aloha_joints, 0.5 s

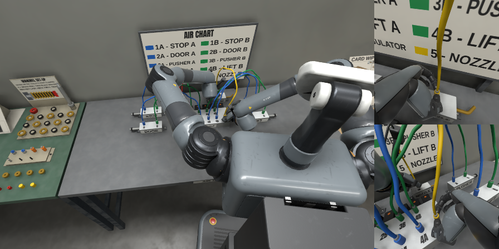R joints 103 22 -111 100 -142 56 -2, 515 121 46, 26 64 -72, 86 -50 -13, 1, tips 16 34 107, 25 57 109, 6 45 63, -14 43 57. L joints 88 58 -108 85 -133 32 -39, 693 171 54, 38 -53 -76, -73 -68 11, 1, tips 17 -33 108, 25 -57 109, 6 -45 63, -14 -43 56. Torso joints 680. Base. Camera -219 205 854, 63 10 -77, 13 -99 -3
[1.535, 1.010, -1.885, 1.481, -2.326, 0.554, -0.688, 0.01, 0.017, -0.033, 0.108, 0.025, -0.057, 0.109, 0.006, -0.045, 0.063, -0.014, -0.043, 0.056, 1.792, 0.387, -1.931, 1.750, -2.485, 0.974, -0.034, 0.01, 0.016, 0.034, 0.107, 0.025, 0.057, 0.109, 0.006, 0.045, 0.063, -0.014, 0.043, 0.057, 0.680, 0.000, 0.000, 0.000]

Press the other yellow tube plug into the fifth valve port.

[1.529, 0.973, -1.904, 1.434, -2.285, 0.557, -0.732, 0.00, 0.023, -0.056, 0.095, 0.023, -0.035, 0.091, 0.006, -0.045, 0.063, -0.014, -0.044, 0.056, 1.775, 0.372, -1.940, 1.725, -2.483, 0.964, -0.043, 0.00, 0.021, 0.055, 0.095, 0.023, 0.036, 0.093, 0.006, 0.045, 0.063, -0.014, 0.043, 0.056, 0.679, 0.000, 0.000, 0.000]
